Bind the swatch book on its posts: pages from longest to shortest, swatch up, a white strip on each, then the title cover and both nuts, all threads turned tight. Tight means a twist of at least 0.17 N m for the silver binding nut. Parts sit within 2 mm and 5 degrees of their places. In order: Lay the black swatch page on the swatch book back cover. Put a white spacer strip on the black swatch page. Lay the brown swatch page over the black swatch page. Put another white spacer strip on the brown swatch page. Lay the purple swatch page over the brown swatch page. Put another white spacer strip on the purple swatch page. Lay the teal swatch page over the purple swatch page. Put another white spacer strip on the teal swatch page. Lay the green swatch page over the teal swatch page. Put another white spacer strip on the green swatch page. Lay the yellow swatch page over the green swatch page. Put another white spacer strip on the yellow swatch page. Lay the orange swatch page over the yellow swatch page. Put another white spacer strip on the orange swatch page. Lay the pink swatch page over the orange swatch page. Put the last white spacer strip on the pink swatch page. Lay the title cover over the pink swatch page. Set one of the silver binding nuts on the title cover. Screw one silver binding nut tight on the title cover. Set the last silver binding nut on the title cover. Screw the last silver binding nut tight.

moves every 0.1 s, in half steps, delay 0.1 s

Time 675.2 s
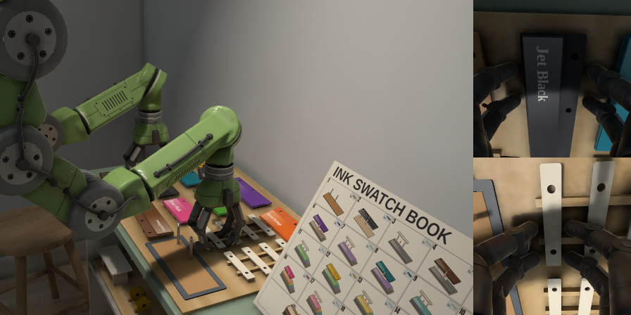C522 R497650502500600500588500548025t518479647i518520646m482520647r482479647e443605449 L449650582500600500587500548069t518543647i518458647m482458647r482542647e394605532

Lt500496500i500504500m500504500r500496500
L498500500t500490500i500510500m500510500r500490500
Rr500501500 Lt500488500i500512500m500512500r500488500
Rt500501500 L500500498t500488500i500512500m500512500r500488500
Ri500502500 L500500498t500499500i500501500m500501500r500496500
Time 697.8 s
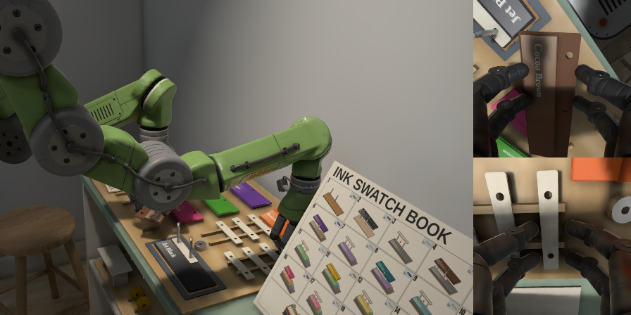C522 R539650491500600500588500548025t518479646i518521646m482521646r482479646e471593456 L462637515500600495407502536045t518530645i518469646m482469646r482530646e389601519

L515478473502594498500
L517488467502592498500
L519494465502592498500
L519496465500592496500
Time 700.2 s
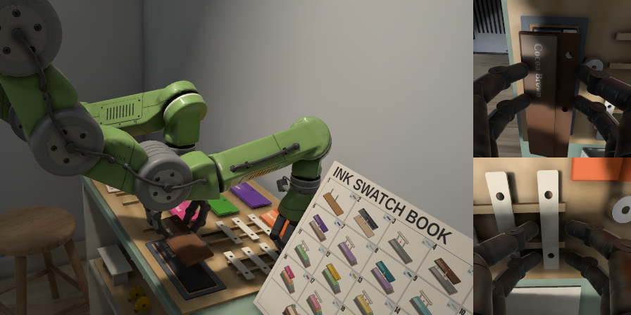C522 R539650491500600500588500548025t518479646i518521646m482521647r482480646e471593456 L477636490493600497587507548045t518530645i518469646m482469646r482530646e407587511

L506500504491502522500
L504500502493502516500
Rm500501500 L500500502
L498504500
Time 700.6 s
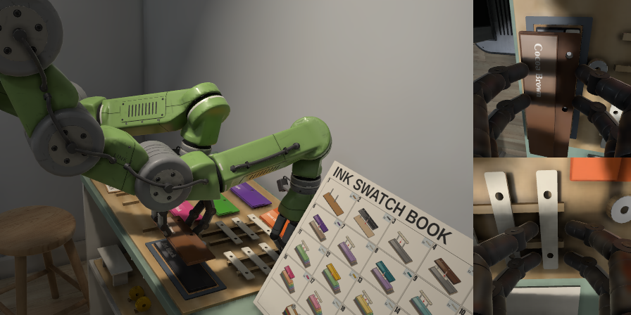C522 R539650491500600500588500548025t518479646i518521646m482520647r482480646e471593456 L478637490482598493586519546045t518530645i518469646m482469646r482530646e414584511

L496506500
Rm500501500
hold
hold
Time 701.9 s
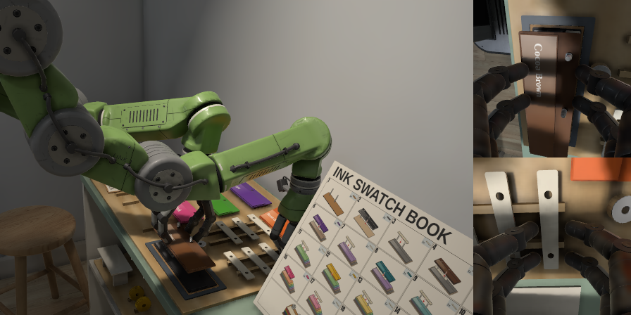C522 R539650491500600500588500548025t518479646i518521646m482521646r482479646e471593456 L478642490482598493586519547045t518530645i518469646m482469646r482530646e414588511

L498520500
L498514502
L498510502
hold
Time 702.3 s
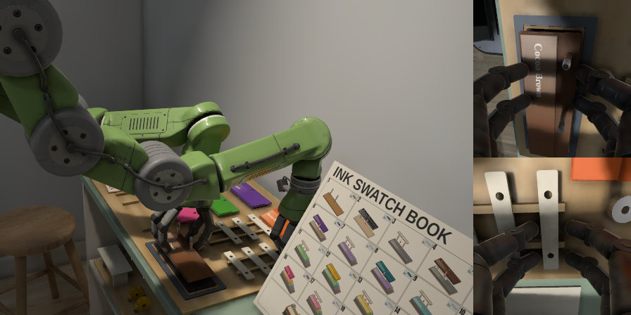C522 R539650491500600500588500548025t518479646i518521646m482521646r482479646e471593456 L478646490482598492586519547045t518530645i518469646m482469646r482530646e414589511

L498500500
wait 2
Rt500505500i500496500m500496500r500505500 Lt500492498i500515496m500515496r500487497
Lt500500501i500505499m500505499r500497500
Rt500505500i500496500m500496500 Lt500509501i500493500m500493500r500508501
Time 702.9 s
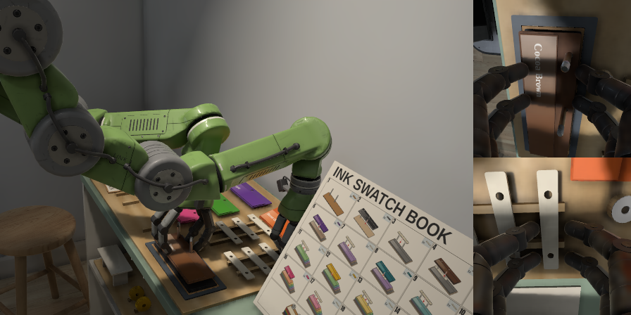C522 R539650491500600500588500548019t518483646i518518646m482519646r482482646e471593456 L478647490482598492586519547045t518530646i518469646m482469646r482530646e413589511

Rt500504500i500496500m500495500r500505500 Lt500512501i500489500m500489500r500512501
Rt500503500i500496500r500504500 Lt500512500i500487500m500487500r500513500
Rt500501500i500498500m500498500r500501500 Lt500506500i500493500m500492500r500507500
Rt500510496i500486494m500486494r500514494 Lt500502500m500497500
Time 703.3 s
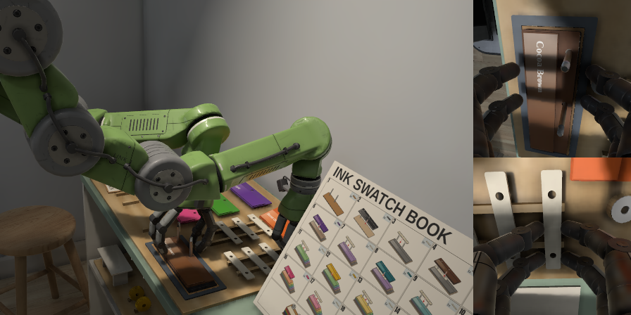C522 R539650491500600500588500548015t518485647i518516647m482516647r482485647e471593456 L478647490482598492586519547069t518543646i518458646m482458646r482542646e413589511

Rt500519490i500473486m500473486r500526486
Rt500524487i500467481m500468481r500532481
Rt500524486i500466480m500467480r500533480
Rt500524486i500465479m500466480r500534480 L498492500
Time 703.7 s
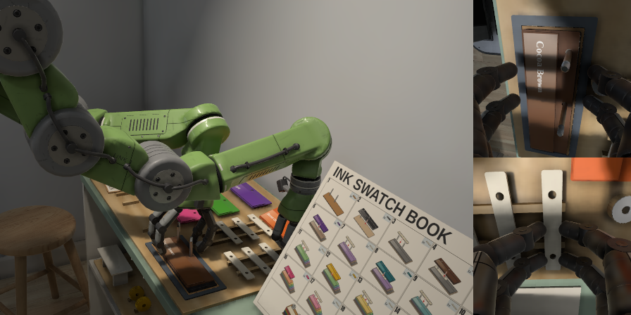C522 R539650491500600500588500548010t518488645i518514645m482514645r482487645e471593456 L478647490482598492586519547069t518543647i518458646m482457646r482543646e413589511

L498480500
Ri500464479 L498462502
Rt500524487 L498442502
R498492500 L507438522
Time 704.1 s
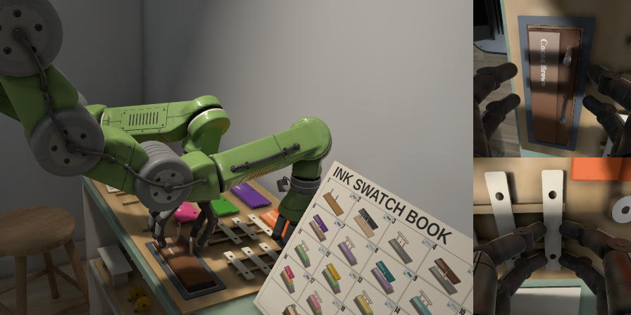C522 R539650491500600500588500548010t518488645i518514645m482514645r482487645e471593456 L478640490482598492586519547069t518543647i518458646m482457646r482543646e413586511

R496482500 L520452557
R484472499 L531474585502500498500
R466464499 L536492597502500496500
R438466498 L538502602502500492500
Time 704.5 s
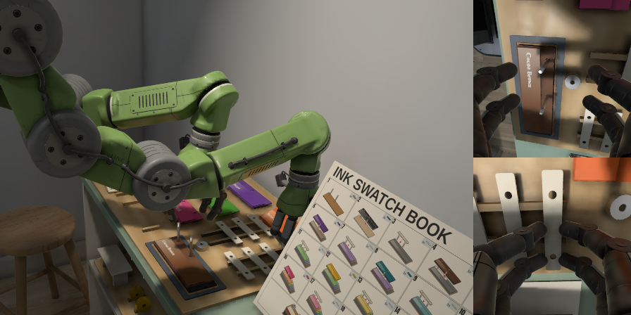C522 R536645491500600500588500548010t518488645i518514645m482514645r482487645e468594455 L484633505484598493586518548069t518543647i518458646m482457646r482543646e417581516

R410476496 L536508601504500492500
R392480494 L536510599504500492500
R392472494 L536512599504500492500
R394466494 L536514599504500490500
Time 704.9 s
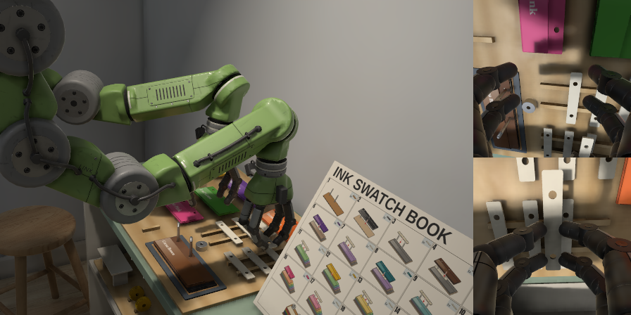C522 R516640490501600501588499548010t518488645i518514645m482514645r482487645e453598450 L492636526488599494587513548069t518543647i518458646m482457646r482543646e423581523

R394466494 L538516600504500490500
R392472494 L538514600506500490500
R394482494 L538514600506500492500
R402494494 L536514599504500492500
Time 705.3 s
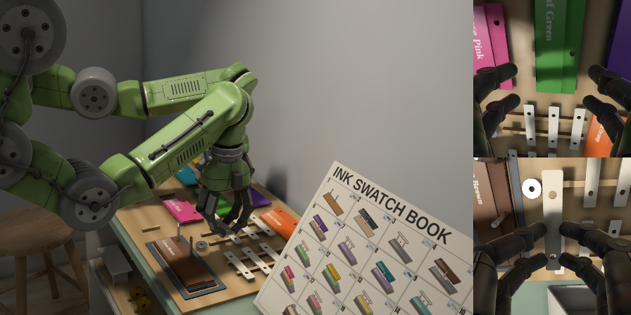C522 R495634489501600500588499548010t518488645i518514645m482514645r482487645e439598442 L500639547493600497587508548069t518543647i518458646m482457646r482543646e430580531

R420504495 L538512598504500490500
R444510498 L535512589504500490500
R470516499 L529510573504498490500
R488512500 L520508553504498492500
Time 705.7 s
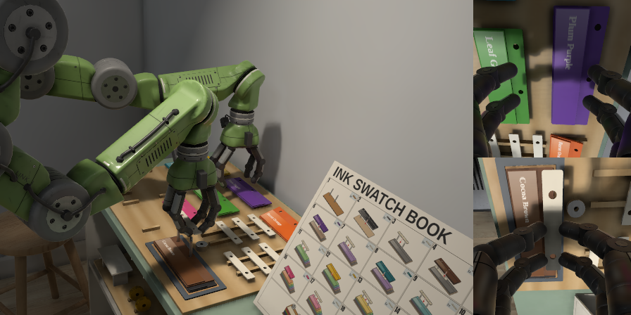C522 R483636488500600500588500548010t518488645i518514645m482514645r482487645e432600437 L508642566498600499587503549069t518543647i518458646m482457646r482543646e437577540

R496506498 L513504533
L505500516
L502498506
Ri500464478
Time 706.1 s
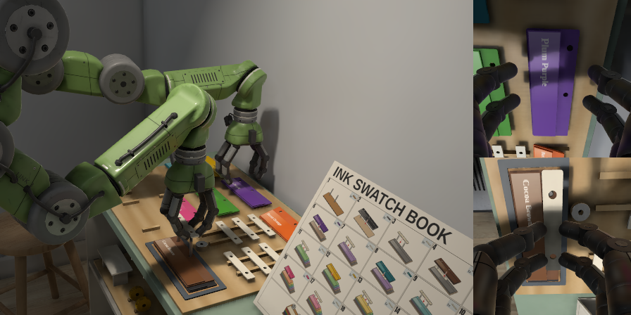C522 R483637488500600500588500548010t518488645i518514645m482514645r482487645e431600437 L510642571499600500587501549069t518543647i518458646m482457646r482543646e438576542

hold
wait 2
L498498498
L498498496
hold
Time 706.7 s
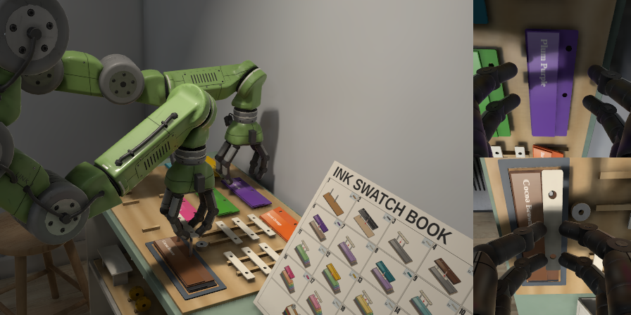C522 R483637488500600500588500548010t518488645i518514645m482514645r482487645e431600437 L510642570500600500587500549069t518543647i518458646m482457646r482543646e438576542

hold
hold
R498502500500498500500
R496506500500496500500
R496506498
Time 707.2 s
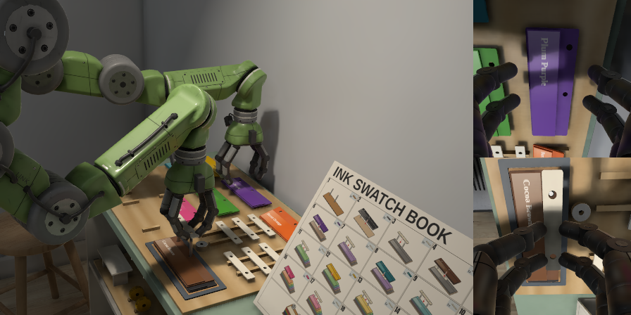C522 R483637488500600500587500549010t518488645i518514645m482514645r482487645e431601437 L510642570500600500587500549069t518543647i518458646m482457646r482543647e438576542

R498506498e496500498
R498506498e498496498
R498506500e498496498
Re500500500
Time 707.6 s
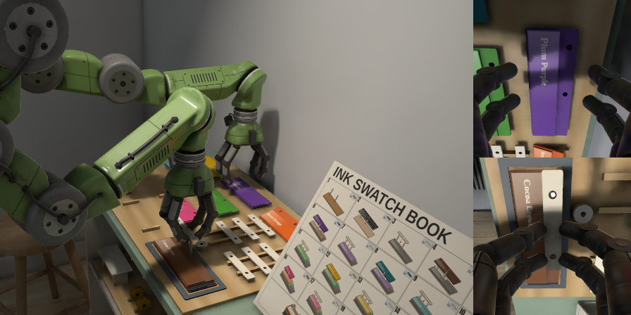C522 R482639488500600500587500549010t518488645i518514645m482514645r482487645e431600436 L510642570500600500587500549069t518543647i518458646m482457646r482543646e438575542

hold
hold
hold
R500498498 L498506500e500516502
R500500498 L496516500e500518502
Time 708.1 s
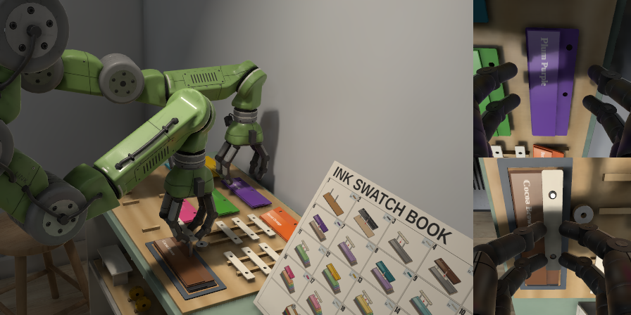C522 R482639488500600500587500550010t518488645i518514645m482514645r482487645e431601437 L510642570500600500587500549069t518543647i518458646m482457646r482543646e438576542

R500502498 L496524500e500514502
R500504500e498498498 L498524500e500506502
R498510500e498500498 L496524498e502508500
R498514500 L498518498e502502500
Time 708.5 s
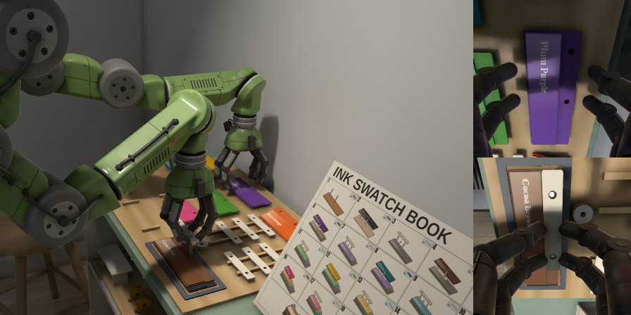C522 R483640488500600500587500549010t518488645i518514645m482514645r482487645e431601436 L510648570499600500587500549069t518543647i518458646m482457646r482543646e438579542

R498520498 L498512498
R498522498
R498522498 L498502500
R498518500 L498500500
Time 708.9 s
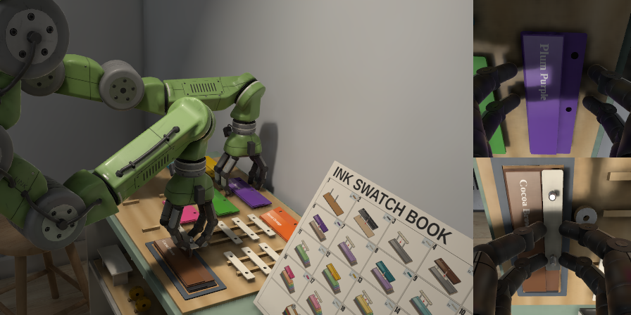C522 R483644488500600500587500549010t518488645i518514645m482514645r482487645e430603436 L510650570500600500587500549069t518543647i518458646m482457646r482543646e438579542

R498512500i500463477
R498508500
hold
hold
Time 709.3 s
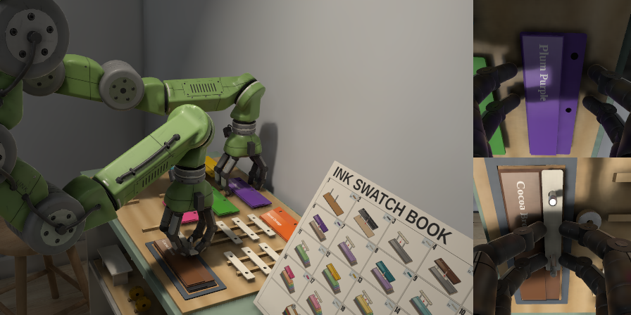C522 R483647488500600500587500549010t518488645i518514645m482514645r482487645e430604436 L510650570500600500587500549069t518543647i518458646m482457646r482543646e438579542

hold
Rt500513494i500480491m500481492r500518492 Lt500494500i500506500m500506500r500494500
Rt500499500i500499500m500499500r500501500 Lt500489500i500511500m500511500r500489500
Ri500501500m500501500r500499500 Lt500488500i500512500m500512500r500488500
Rt500499500i500501500m500501500r500499500 Lt500488500i500512500m500512500r500488500
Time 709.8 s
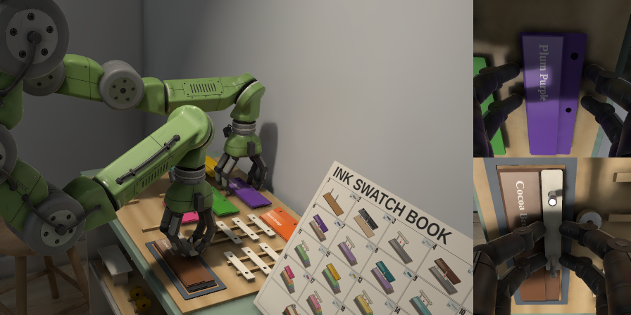C522 R483647488500600500587500549013t518486646i518515646m482515646r482486646e430604436 L510650570500600500587500549056t518536647i518464647m482464646r482536647e438579542

Rt500499499i500502499m500501499r500499499 Lt500498500i500503500m500503500r500497500
Rt500498500i500502500m500502500r500498500 Lt500493498i500512498m500511498r500490498
Rt500497500i500503500m500503500r500497500 Lt500487496i500520495m500519495r500482495
Rt500498500i500502500m500502500r500498500 Lt500484496i500522494m500522494r500479494
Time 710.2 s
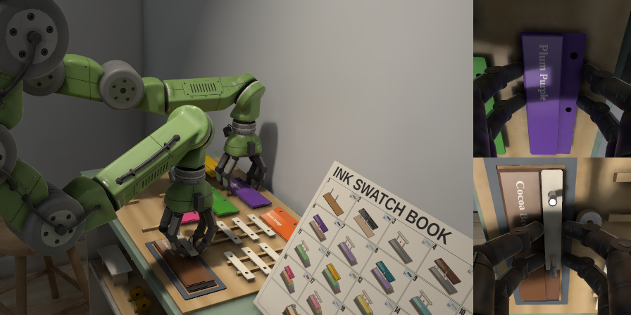C522 R483647488500600500587500549017t518484645i518518646m482517646r482484645e430604436 L510650570500600500587500549053t518535647i518465647m482465647r482535647e438579542

Rt500497500i500501500r500497500 Lm500521495r500479495
Rt500497501i500501501m500501501r500497501
R500492500i500501501m500502501 L498492498
R498482500t500498501r500498501 L498482498
R498464498i500501500 L494472488
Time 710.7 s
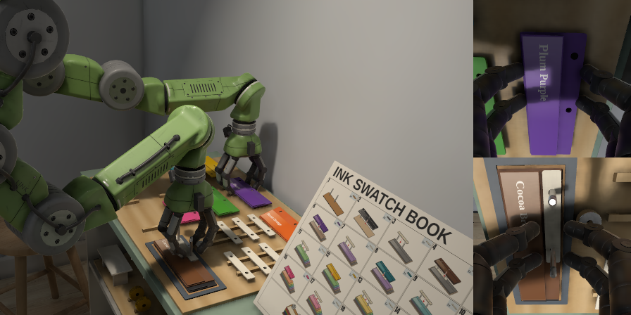C522 R483646488500600500587500550024t518480646i518520647m482520646r482480646e430604436 L510649570500600500587500549052t518534647i518466647m482466646r482534646e438579542

R498446498 L487464471
R518440499 L474468445
R550450498 L465482421
R578468497 L460496404
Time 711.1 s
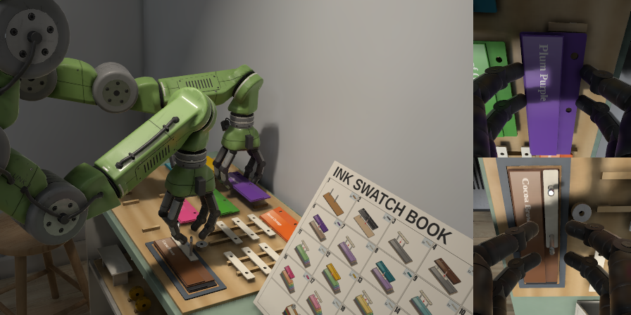C522 R485635488500600500587500550025t518479647i518521646m482520646r482480647e434598439 L506643562500600500587499549052t518534647i518466647m482466646r482534646e431583536

R594488496 L460500400
R600506496 L460494400
R598520496 L460486402
R594526496 L460476402
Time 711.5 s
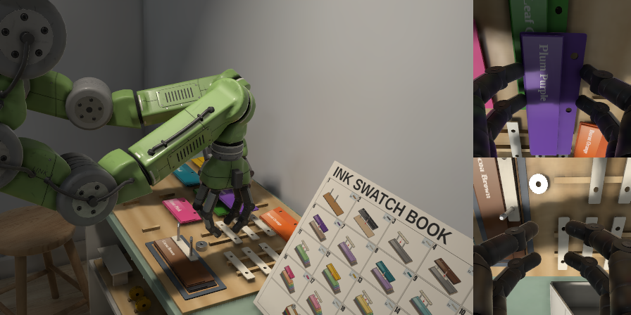C522 R505634487499600500587501550025t518479647i518521646m482520646r482480647e447596446 L498642542501600501587499549052t518534647i518466647m482466646r482534646e421588526

R592528496 L460468404
R584526497502502496500 L460466404
R570522497 L460468404498502502500
R550516498 L460476402
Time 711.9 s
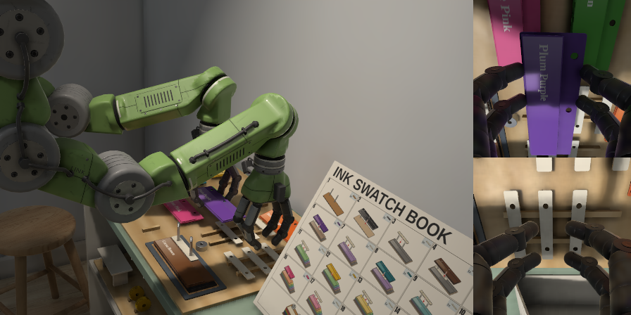C522 R523640487499600500587501549025t518479647i518521646m482520646r482480647e460596450 L490636523501600501587499549052t518534647i518466647m482466646r482534646e413589519

R530510499 L458486402
R514504501 L458496402
R504502500 L458498402
L463502412
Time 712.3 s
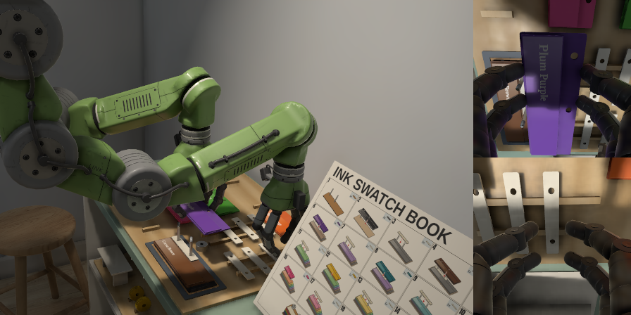C522 R530642486500600500587500549025t518479647i518521646m482520646r482480647e463596451 L482634503500600501588499548052t518534647i518466647m482466646r482534646e407590513

Re496462500 L469506431
L478512455
L489514476
L494512490
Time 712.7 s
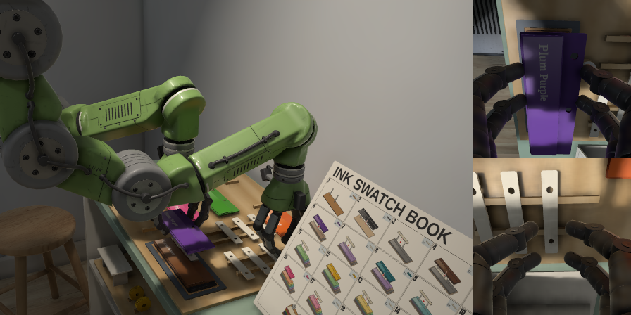C522 R530642486500600500587500549025t518479647i518521646m482520646r482480647e463596451 L476635490500600500588500548052t518534647i518466647m482466646r482534646e405592511

Re498460498
Re498460498
Re498460500
Re498460500
Re498460500
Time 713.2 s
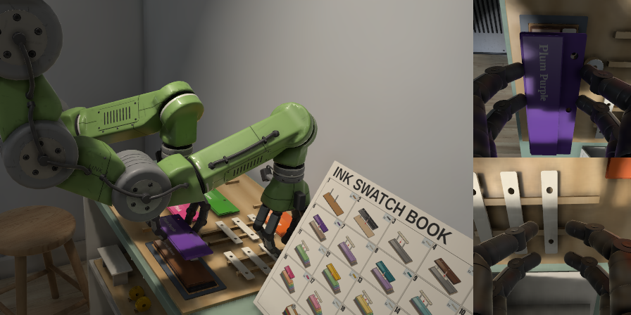C522 R530642486500600500587500549025t518479647i518521646m482520646r482480647e463596451 L476637489500600500588500548052t518534647i518466647m482466646r482534646e405592511

Re498460500
Re498460500 L498500502
Re498460500
Re498460500
Re498460500
Re498460500
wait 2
L498500500
L498504500
L498504500
L498504500
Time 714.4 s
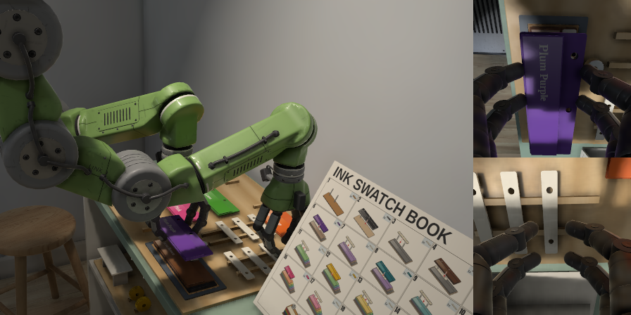C522 R530642486500600500587500549025t518479647i518521646m482520646r482480647e463596451 L476638489500600500588500548052t518534647i518466647m482466646r482534646e404593511

L498504500
L498504500
L498502500
hold
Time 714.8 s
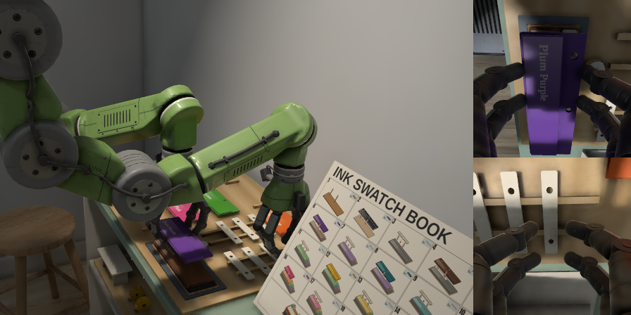C522 R530642486500600500587500549025t518479647i518521646m482520646r482480647e463596451 L476639489500600500588500548052t518534647i518466647m482466646r482534646e404593511

hold
R498506500 L498502500
R498516500 L498506500
R498524500 L498510500
R500526500498502500500 L498512502
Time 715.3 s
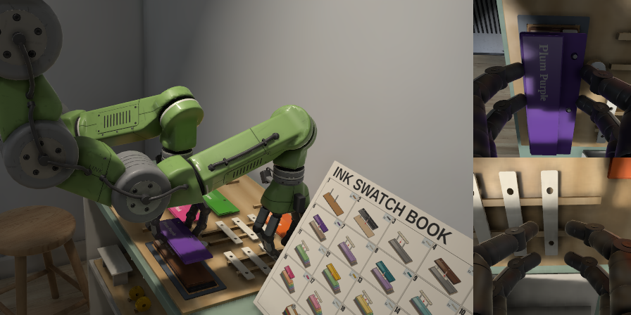C522 R530645486500600500587500549025t518479647i518521646m482520646r482480647e462597451 L476640489500600500588500548052t518534647i518466647m482466646r482534646e404594511

R498524500 L500516502500502498500
R498520500 L500520500
R498512500 L498524500
R498506500 L498522500
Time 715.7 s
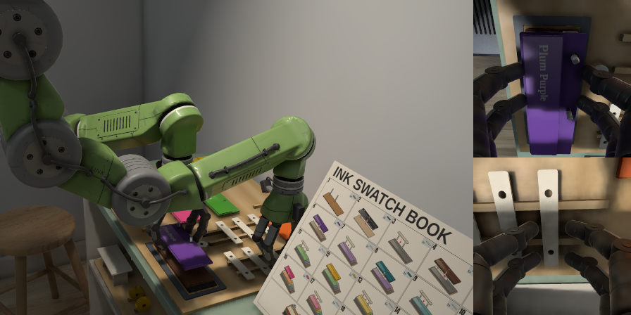C522 R530650486500600499588501548025t518479647i518521646m482520646r482480647e462599451 L476643489500600500588500547052t518534647i518466647m482466646r482534646e404596511

L498522500
L498518500
L498512502
L498508500
